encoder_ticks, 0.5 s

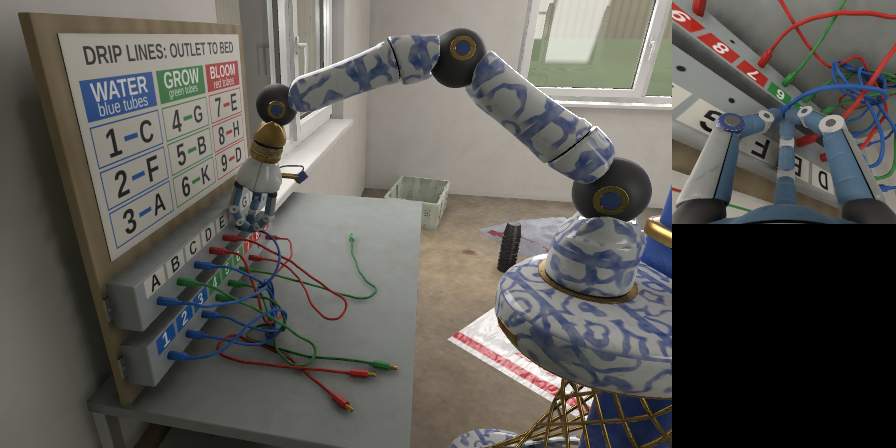R joints 40 49 33 68 -31 54 -83, 660 -243 174, 28 -11 -95, 21 98 -5, 2, tips 0 -11 144, 8 6 145, -2 6 143. Torso joints 513. Base. Camera 632 582 529, -17 -90 -40, -98 18 0
2503,2601,2425,2826,1692,2657,1103,2,0,-11,144,8,6,145,-2,6,143,513,0,0,2048

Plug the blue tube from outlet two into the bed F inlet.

2525,2562,2421,2938,1631,2488,1173,0,0,-6,142,-2,-1,138,1,0,139,513,0,0,2048
